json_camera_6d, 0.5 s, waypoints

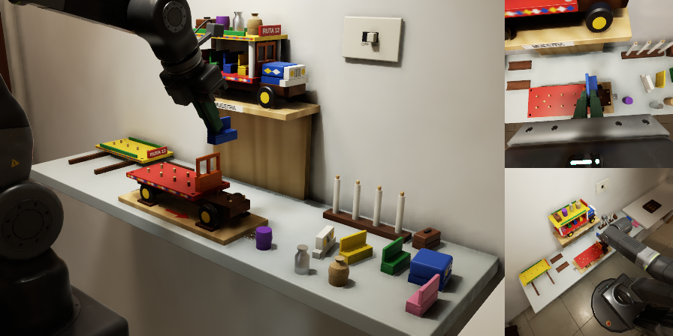R -72 -83 954, 32 70 63, 76 20 -62, 5. Base. Camera 1222, 1 -95 -32
{"arm": {"position": [-0.072, -0.083, 0.954], "rotation": [0.560, -0.681, 0.472, 0.762, 0.200, -0.616], "gripper": 0.005}, "base": [0.000, 0.000, 0.000]}

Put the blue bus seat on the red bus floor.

{"arm": {"position": [-0.158, -0.059, 1.015], "rotation": [0.570, -0.679, 0.463, 0.756, 0.214, -0.618], "gripper": 0.000}, "base": [0.000, 0.000, 0.000]}
